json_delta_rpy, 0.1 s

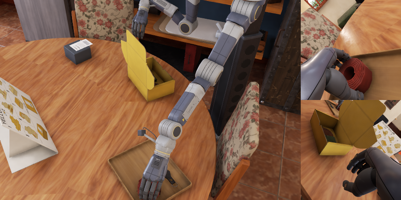R 353 -300 137, 15 21 -97, 55 80 25, 26, tips 15 26 124, 21 67 125, 4 67 125, -13 68 122, -27 70 110. L 635 583 33, 15 15 -98, -68 -70 -21, 82, tips 15 0 125, 22 -97 126, 4 -96 125, -13 -92 121, -28 -93 108. Base. Camera 856 1138 1038, -27 -68 -68, -94 35 2

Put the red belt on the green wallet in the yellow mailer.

{"right": {"grip": 0.28}, "left": {"position": {"x": -0.6, "y": 0.0, "z": 8.2}, "grip": 0.70}}
